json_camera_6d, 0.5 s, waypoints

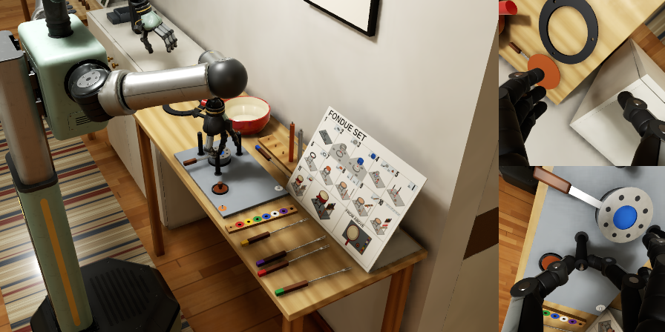R -102 -45 1825, 1 81 59, 53 -50 69, 10, tips 0 -15 144, 23 77 145, 0 13 146, -23 79 145. L -346 -462 2229, 33 81 48, -85 3 53, 88, tips 0 54 145, 23 -52 147, 0 -52 147, -23 -52 147. Base. Camera 1135, -1 -81 -59
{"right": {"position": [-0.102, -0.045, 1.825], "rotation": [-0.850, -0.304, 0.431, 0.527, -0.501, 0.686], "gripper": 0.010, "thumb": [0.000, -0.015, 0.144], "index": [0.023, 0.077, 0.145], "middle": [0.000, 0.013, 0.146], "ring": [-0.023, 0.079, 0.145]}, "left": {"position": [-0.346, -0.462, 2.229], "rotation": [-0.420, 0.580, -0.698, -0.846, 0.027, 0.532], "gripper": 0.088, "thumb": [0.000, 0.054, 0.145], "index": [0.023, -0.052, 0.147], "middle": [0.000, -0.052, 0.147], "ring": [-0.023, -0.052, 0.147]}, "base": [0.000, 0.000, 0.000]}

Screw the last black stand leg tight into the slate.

{"right": {"position": [-0.103, -0.045, 1.825], "rotation": [-0.660, -0.434, 0.612, 0.751, -0.390, 0.533], "gripper": 0.000, "thumb": [0.000, -0.004, 0.140], "index": [0.023, 0.077, 0.145], "middle": [0.000, -0.004, 0.138], "ring": [-0.023, 0.079, 0.145]}, "left": {"position": [-0.346, -0.462, 2.229], "rotation": [-0.420, 0.580, -0.698, -0.846, 0.027, 0.532], "gripper": 0.089, "thumb": [0.000, 0.054, 0.145], "index": [0.023, -0.052, 0.147], "middle": [0.000, -0.052, 0.147], "ring": [-0.023, -0.052, 0.147]}, "base": [0.000, 0.000, 0.000]}
